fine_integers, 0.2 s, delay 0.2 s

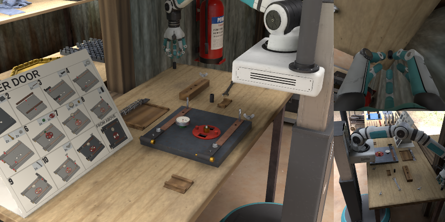R 699 -317 78, -1 0 -100, 91 -40 -1, 38, tips 0 -27 146, 26 -9 146, 16 22 147, -16 22 146, -26 -8 146. Base. Camera -291 1348 704, 48 -76 -44, -85 -52 -3
69942,-31664,7768,-26245,-17103,106,3830,0,-2716,14606,2556,-870,14633,1610,2198,14664,-1584,2193,14612,-2555,-829,14642,0,0,0

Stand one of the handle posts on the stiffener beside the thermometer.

70045,-31660,6188,-26304,-17164,57,3845,0,-2726,14606,2566,-877,14629,1623,2202,14660,-1581,2205,14607,-2526,-858,14641,2,6,-2
